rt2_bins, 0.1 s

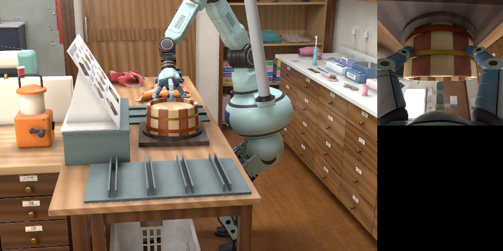R 300 479 112, -7 61 -79, -90 30 31, 111, tips 0 -64 147, 56 31 147, -55 31 147. Base. Camera 241 2423 633, -1 -95 -30, -100 1 0

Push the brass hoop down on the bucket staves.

0 128 127 126 128 128 128 83 128 128 129 128 128 128 128 128 128 128 128 128
